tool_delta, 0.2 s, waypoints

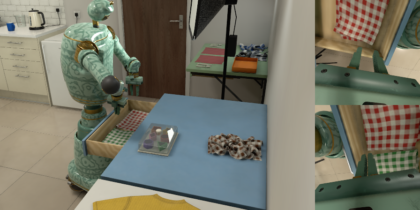R -272 860 1725, -8 96 26, 94 16 -31, 5. L -174 825 1936, -1 99 -11, -95 2 31, 30. Base. Camera 1638, -1 43 90, 100 2 0

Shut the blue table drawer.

R484497494508513502495 L491487485499500500500 B500500500
